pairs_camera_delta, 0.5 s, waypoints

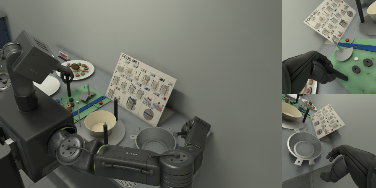R 192 204 1159, -5 79 61, 2 -61 79, 40, tips 12 13 104, 20 65 105, 5 65 105, -9 34 56, -18 33 50. L -449 -77 1622, -5 80 60, -91 21 -36, 16, tips 13 -25 105, 20 -54 105, 5 -53 105, -8 -34 55, -18 -33 50. Base. Camera 1063, 5 -80 -60

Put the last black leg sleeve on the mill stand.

R: position x=+0 y=+0 z=+0 grip=+1 thumb thumb_x=+0 thumb_y=+0 thumb_z=+0 index index_x=+0 index_y=+1 index_z=+0 middle middle_x=+0 middle_y=+0 middle_z=+0 ring ring_x=+0 ring_y=+0 ring_z=+0 little little_x=+1 little_y=+0 little_z=-1 | L: position x=+0 y=+0 z=+0 grip=-16 thumb thumb_x=+1 thumb_y=-11 thumb_z=-3 index index_x=-1 index_y=+4 index_z=-1 middle middle_x=+0 middle_y=+4 middle_z=+0 ring ring_x=+0 ring_y=+0 ring_z=-2 little little_x=+0 little_y=-1 little_z=-1 | base forward=+0 left=+0 turn_left=+0.0
